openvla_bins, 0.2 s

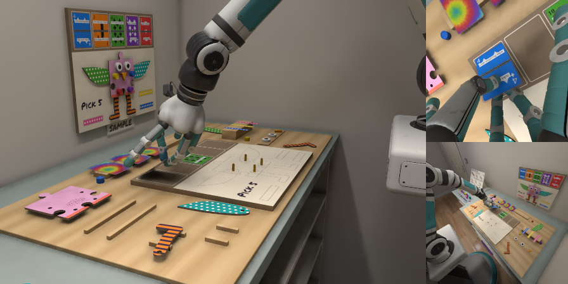R -103 34 874, -37 82 44, 83 50 -23, 3, tips 0 -4 147, 102 -33 138, 7 10 147, -7 10 147, -101 -33 138. Base. Camera 336, 0 -96 -27

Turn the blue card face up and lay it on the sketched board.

128 131 130 128 128 128 0 128 125 130 128 128 128 130 131 130 126 130 130 128 128 128 128 128 128
